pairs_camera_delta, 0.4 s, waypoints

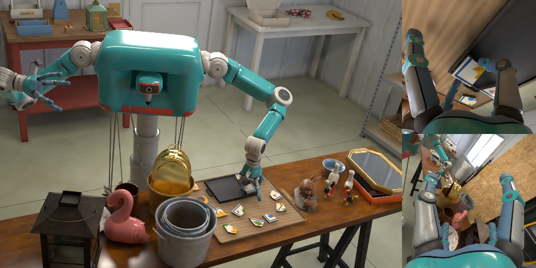R -507 -149 1647, 97 23 -4, -16 54 -83, 126, tips 0 -73 123, 72 0 123, 0 72 123, -72 0 123. L 208 228 1966, -5 84 54, -94 15 -32, 48, tips 0 31 123, 90 0 113, 0 -30 123, -90 0 113. Base. Camera 1215, 11 -85 -51

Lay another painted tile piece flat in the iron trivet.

R: position x=+0 y=+1 z=+0 | L: position x=+2 y=+5 z=+0 rotation rx=+0.1 ry=+0.2 rz=+0.2 grip=-15 thumb thumb_x=+0 thumb_y=-3 thumb_z=+0 index index_x=+0 index_y=+0 index_z=+0 middle middle_x=+0 middle_y=+5 middle_z=-2 ring ring_x=+0 ring_y=+0 ring_z=+0 | base forward=+0 left=+0 turn_left=+0.0
